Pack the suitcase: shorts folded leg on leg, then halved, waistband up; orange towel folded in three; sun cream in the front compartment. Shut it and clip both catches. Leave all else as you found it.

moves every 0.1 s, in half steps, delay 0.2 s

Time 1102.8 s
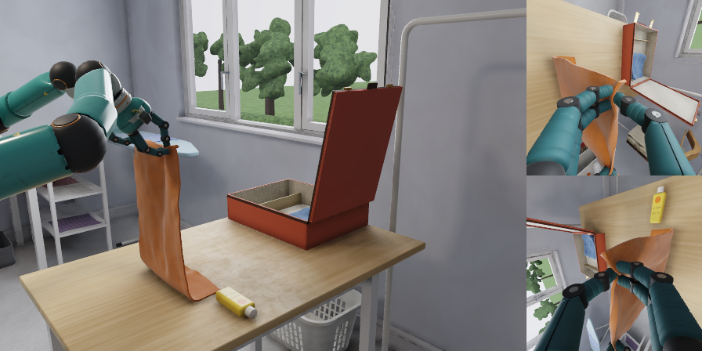C515 R434556513550576543444566449000t500496646i512510645m488511645e423536420 L403557550550575543559434546000t500506646i512491646m488490646e309541552

R494508495
L500500500
R500500500
hold
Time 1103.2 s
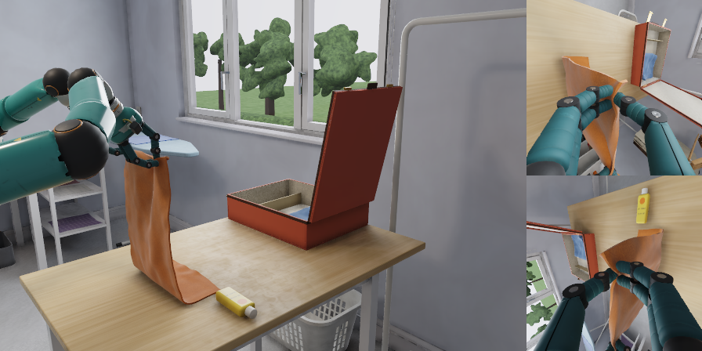C515 R432560511548578541443563448000t500496646i512510645m488511645e424537419 L400560548548577541561437548000t500506646i512491646m488490646e308542553

hold
hold
hold
hold
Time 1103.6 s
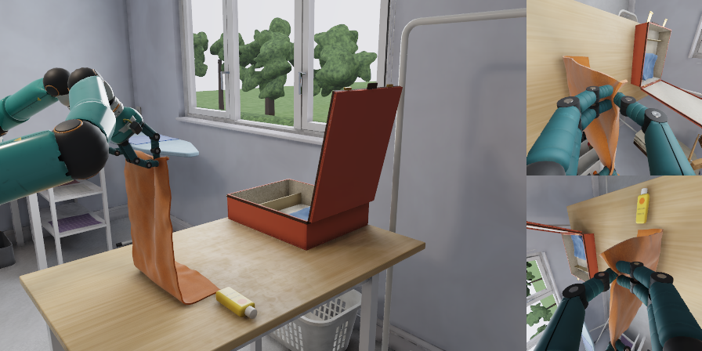C515 R432559511548578541442563448000t500496646i512510645m488511645e424537419 L400560548548577541561437548000t500506646i512491646m488490646e308542553

hold
R485518487496500505500 L485516487496500505500
R469534474494500508500 L471534473492500509500
R463540469492502509500 L465540467491498511500
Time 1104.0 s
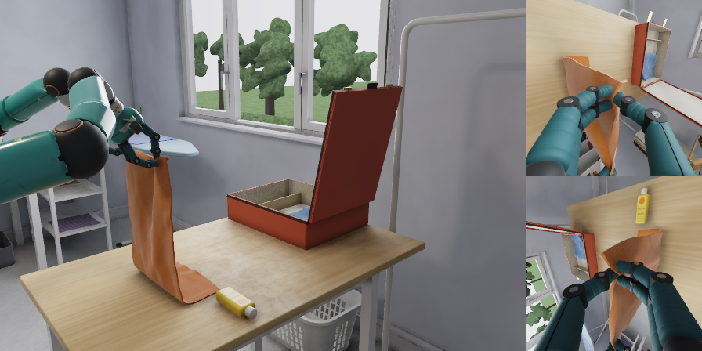C515 R431560511547578541442562447000t500496646i512510645m488511645e424538419 L400561547548578541561437548000t500506646i512491646m488490646e308542553

R465538467491502511500 L463540469491498511500
R466540469491500511500 L463540469491500511500
R465542470491500511500 L465542470491500511500
R465542470491500511500 L465540470491500511500
